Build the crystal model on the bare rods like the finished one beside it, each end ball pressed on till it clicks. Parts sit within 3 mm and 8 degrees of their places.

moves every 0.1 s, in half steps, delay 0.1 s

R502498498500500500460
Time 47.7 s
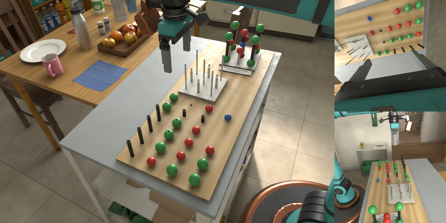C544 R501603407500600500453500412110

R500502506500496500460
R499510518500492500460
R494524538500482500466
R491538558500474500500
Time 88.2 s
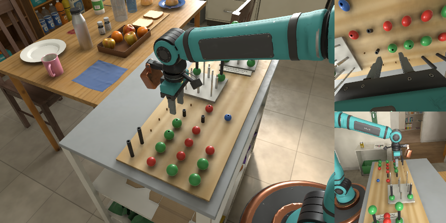C544 R498654406501600500452500412046

R500534494
hold
hold
hold
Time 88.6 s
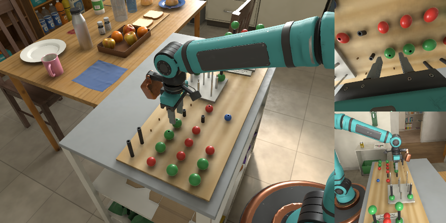C544 R497660405500600500452500412046

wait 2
R502498500
hold
R502498502
hold
R502498500
hold
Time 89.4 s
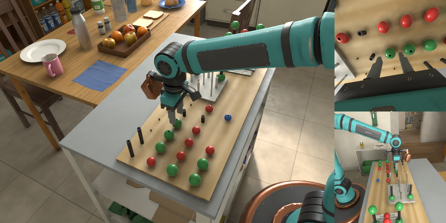C544 R497660405500600500452500412046

hold
R502510498
R502522498
R502536500
R500540500
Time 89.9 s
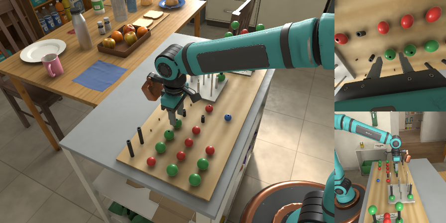C544 R497663405500600500452500412046

R500536500
R502526498
R502514498
hold
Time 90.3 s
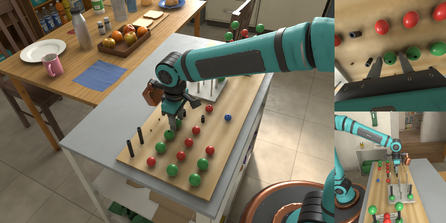C544 R497669405500600500452500412046

hold
R500498500502500500478
hold
hold
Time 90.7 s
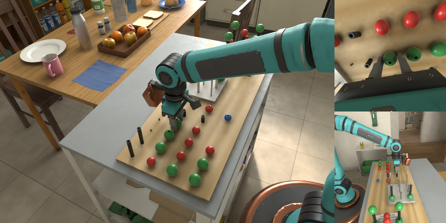C544 R497669405500600500452500412034

hold
R502496500
R502480500
R502460500
R504428500
